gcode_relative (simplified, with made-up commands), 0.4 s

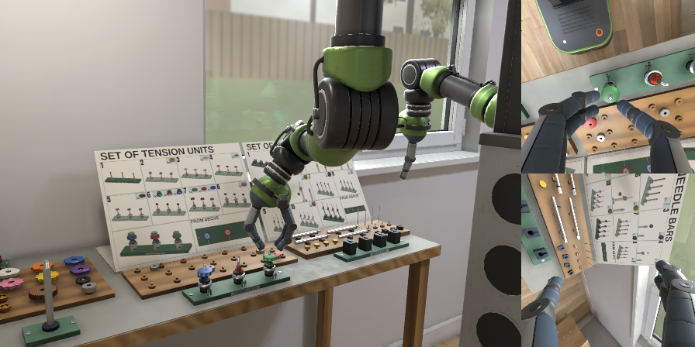R 457 -266 256, 69 -8 -72, 72 4 69, 126, tips 0 -75 146, 12 74 147, -12 74 147. L 393 155 84, 0 -2 -100, 31 95 -2, 24, tips 0 21 145, 12 -20 146, -12 -20 147. Base. Camera -420 669 423, 84 -50 -19, -51 -86 2

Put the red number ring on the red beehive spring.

T1 G91 G1 X0.1 Y-0.1 Z-0.1
T2 G91 G1 X57.8 Y-39.5 Z-17.5 A-9.0 B1.8 C-0.1 S24.0
